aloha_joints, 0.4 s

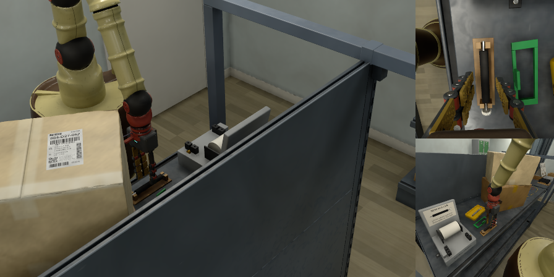R joints 6 4 41 111 0 25 -98, 441 -39 67, -1 0 -100, 100 5 -1, 41. Torso joints 415. Camera 1644 -802 1236, -61 52 -59, 67 74 -5
[0.096, 0.065, 0.716, 1.933, -0.003, 0.432, -1.713, 0.31, 0.415]

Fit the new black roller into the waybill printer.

[0.099, 0.113, 0.749, 1.911, 0.017, 0.376, -1.726, 0.00, 0.415]
